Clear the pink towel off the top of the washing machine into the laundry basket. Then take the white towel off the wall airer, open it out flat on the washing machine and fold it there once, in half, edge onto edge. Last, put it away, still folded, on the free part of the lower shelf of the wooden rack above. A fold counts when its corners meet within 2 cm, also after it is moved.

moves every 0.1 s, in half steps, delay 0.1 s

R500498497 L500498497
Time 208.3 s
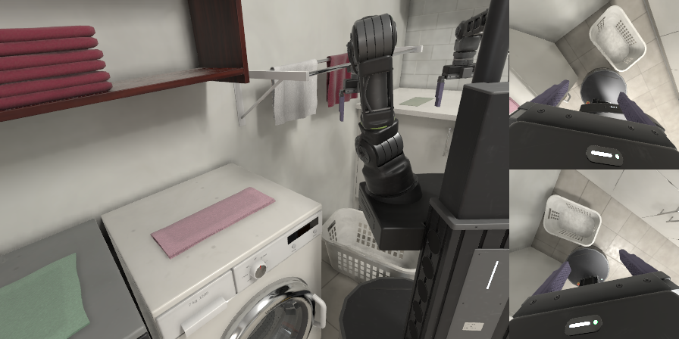C525 R696583521500600500599500489110e677508438 L595583505500600500599500489110e572509424

L498500494502498499500
L492502491503494497500
L484506480506488495500
R500500500 L472508469509482492500
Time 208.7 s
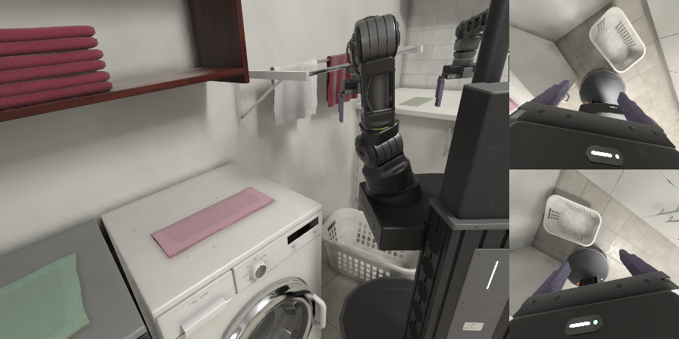C525 R696583520500600500599500489110e677508438 L593584503501600501600499493110e572510422

L464510459514478491500
L458514455515474490500
L455514451514470489500
L455514451514470489500
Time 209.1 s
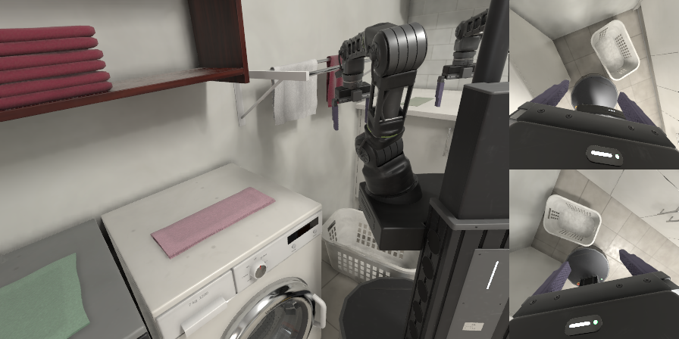C525 R696583520500600500599500489110e677508439 L585587494508599513599491511110e577515404

L455514451514470489500
L454514450514470489500
L452514451514470491500
L449514454514472491500e527564442
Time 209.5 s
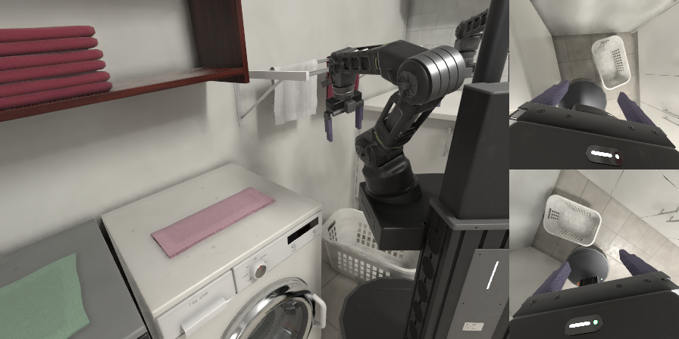C525 R696583520500600500599500489110e677508439 L575590484513595527592478531110e586527385

L439514460509476492500e498556453
L427516467505482496500e493532475
L414516474501486502500e495504497
L402516482498490504500
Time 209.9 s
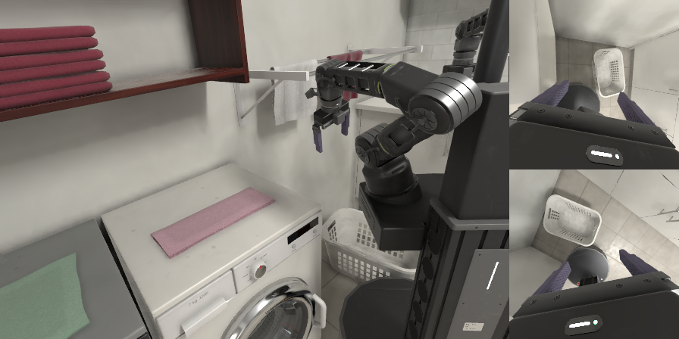C525 R696583520500600500599500489110e677508439 L560593475513592537585470544110e588539375

L395516485497494505500
L392516488496494508500
L393516486495494509500
L393514486495496507500
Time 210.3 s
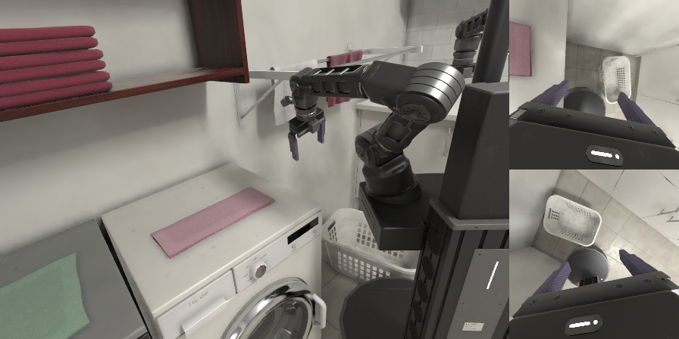C525 R696583520500600500599500489110e677508438 L538597472509593536583473548110e583535379

L391514486495496507500
L389516487496494508500e451480532
L392516485496494508500e448486532
L394516484494494508497e448486535
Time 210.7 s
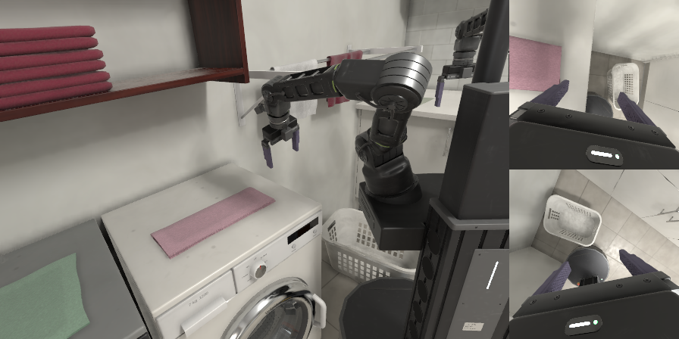C525 R696583520500600500599500489110e677508438 L514601469505594535582476552110e572529385

L397516476491496508500
L402518466489496506493
L408520454487496506500
L413520442484496505495
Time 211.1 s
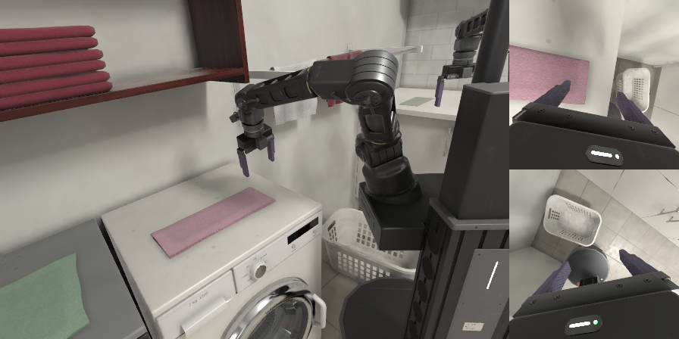C525 R696583520500600500599500489110e677508438 L490607461501596528581483556103e558527395

L416522435483496504500
L416522435483496504496e454506530
L416520435481496505500e452514526
L417520433481496505497
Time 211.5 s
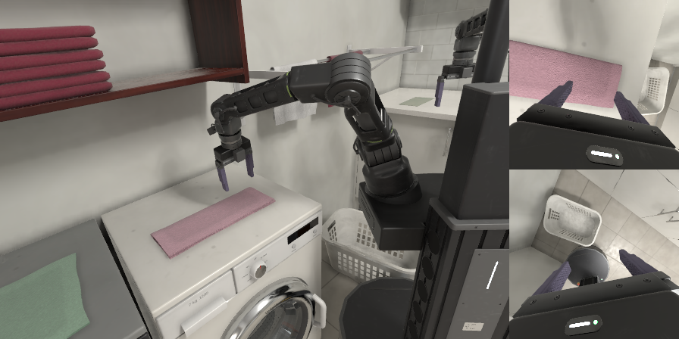C525 R696583520500600500599500489110e677508438 L472613446500599516579491560094e548529401

L424518438483498504500
L430514446484498503500
L446510459487498503500e465518523
L464504472491498505500
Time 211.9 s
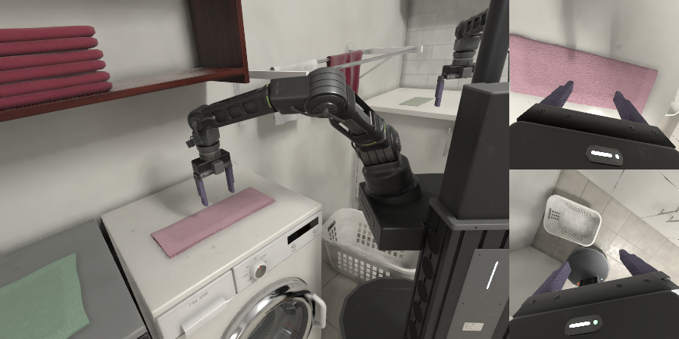C525 R696583520500600500599500489110e677508438 L458618435500600506578497562091e537535405

L480496485
L493496495497500503500
hold
hold
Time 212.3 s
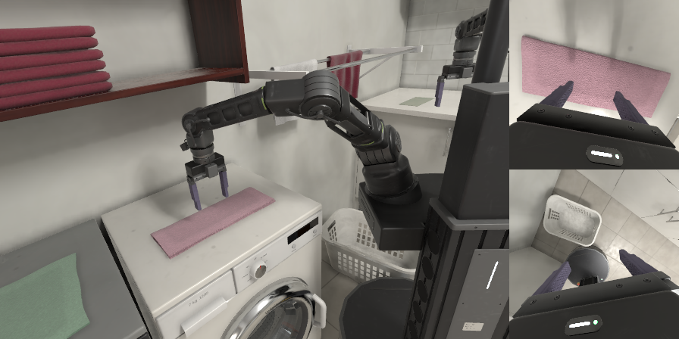C525 R696583520500600500599500489110e677508438 L455618433498600503578499562091e536536406

hold
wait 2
L503494500
hold
L502496499
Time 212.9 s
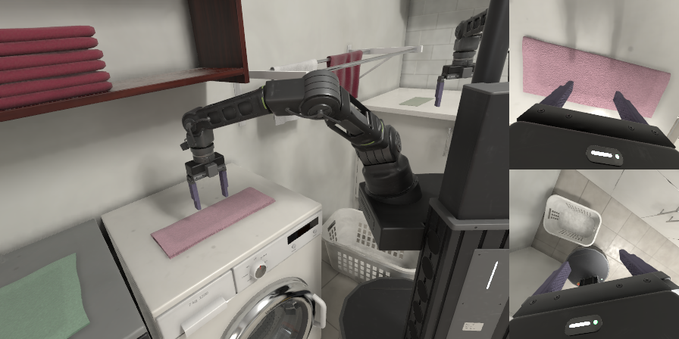C525 R696583520500600500599500489110e677508438 L455617433498600503578500562091e536535406

hold
hold
L503508500500500500494
L504522502499500498485
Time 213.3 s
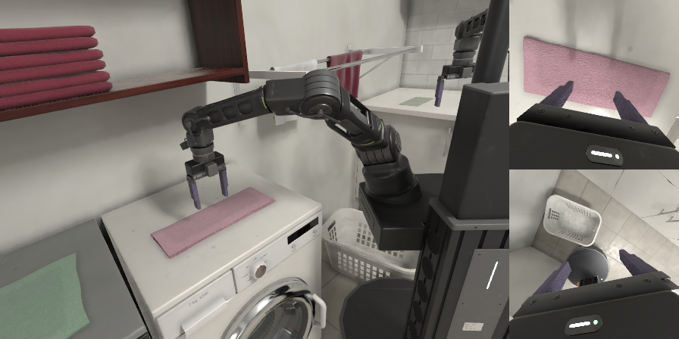C525 R696583520500600500599500489110e677508438 L455617433498600503578500562091e536535406

L504538505
L505548506496500498482
L507548505
L504542505499502498500
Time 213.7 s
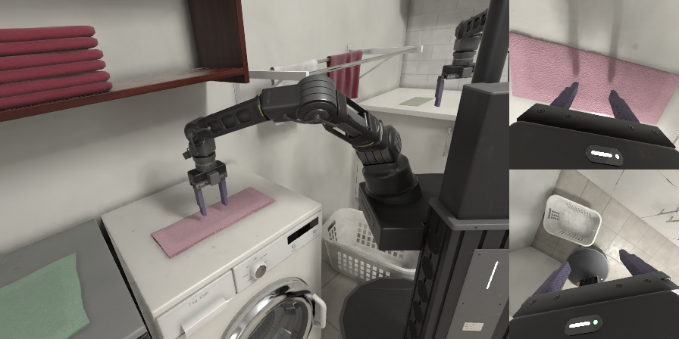C525 R696583520500600500599500489110e677508438 L456627434500600501578500563070e534538406

L503528503
L503512500
L502502499
L502500499
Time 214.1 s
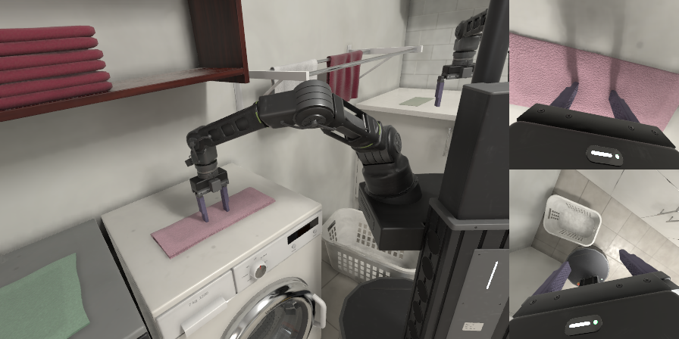C525 R696583520500600500599500489110e677508438 L456632434500600500579500562070e532540406

hold
R502500499
hold
L502504499
L502508499
L502512499
L502516499
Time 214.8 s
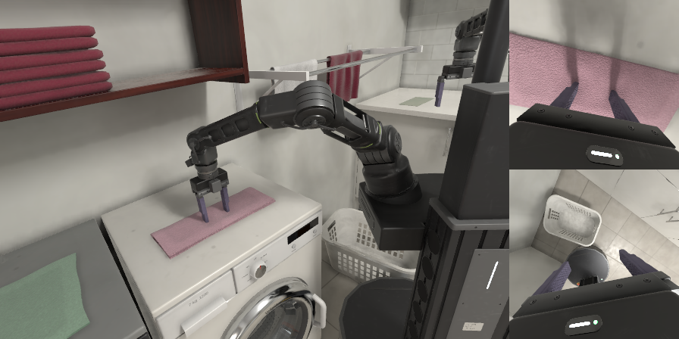C525 R696583520500600500599500489110e677508438 L456633434500600501579500562070e532541406

L502498499
hold
hold
hold
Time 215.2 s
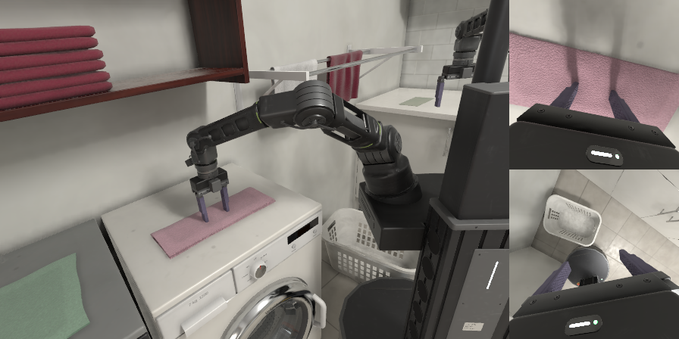C525 R696583520500600500599500489110e677508438 L456633434500600500579500562070e532541406

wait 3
L502502499
hold
hold
L502502499500498500490
L502502499500498500490
L502502499500500500490
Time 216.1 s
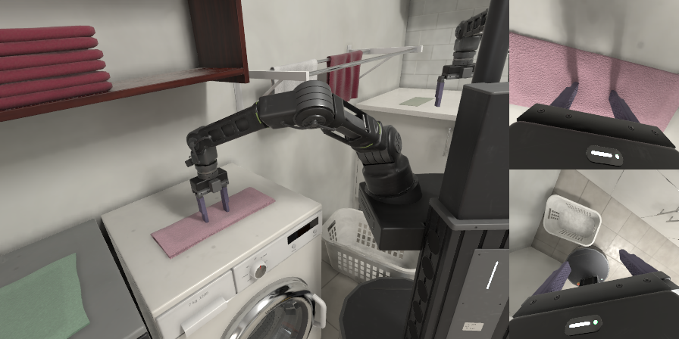C525 R696583520500600500599500489110e677508438 L456633434500600500578500562070e532541406

hold
L503502500500500500490
L503502500500500500490
L503502500500500500490
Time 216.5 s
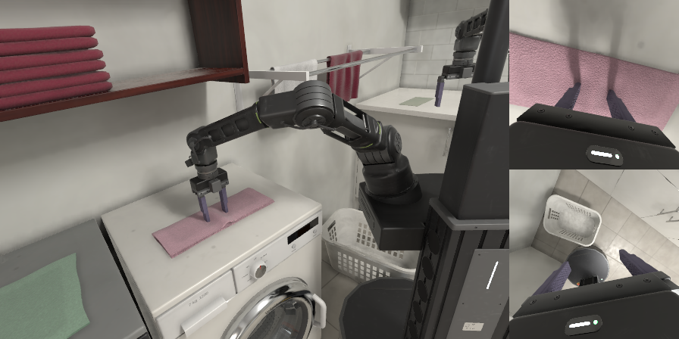C525 R696583520500600500599500489110e677508438 L456633434500600500578500562060e532541406

L503502500500500500490
L503502500500500500490
L502502499500500500490
L502502499500500500490
